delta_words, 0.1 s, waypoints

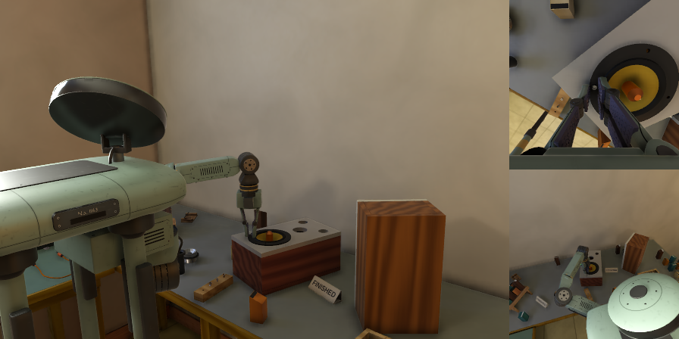R -31 529 1430, 0 100 0, 100 0 -7, 13. Base. Camera 701, -1 21 98, 100 3 0

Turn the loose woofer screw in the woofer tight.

R right 2 near 1 ccw 16 close 1 B500500500
